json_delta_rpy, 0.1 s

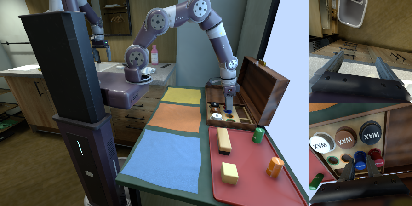R 230 -612 55, 1 -18 -98, 100 9 0, 36. L 307 214 256, -1 1 -100, -10 100 1, 94. Base. Camera -540 -509 431, 82 34 -45, 36 -93 -4

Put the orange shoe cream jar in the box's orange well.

{"right": {"position": {"x": -0.2, "y": 0.0, "z": 7.9}}}
